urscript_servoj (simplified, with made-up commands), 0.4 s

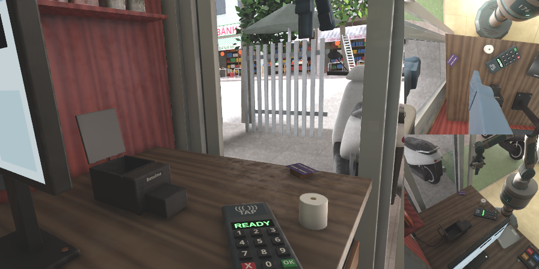R joints 24 13 108 0 58 -24, 463 -192 1148, 0 0 -100, 0 100 0, 90. Torso joints 248. Camera 124 445 1098, 73 -65 -24, -68 -73 -7
servoj([0.4177, 0.2307, 1.8919, 0.0005, 1.0177, -0.4180])
rq_move(0)
set_torso([0.248])

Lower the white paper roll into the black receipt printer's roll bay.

servoj([0.4152, 0.2292, 1.9274, 0.0154, 0.9728, -0.4069])
rq_move(34)
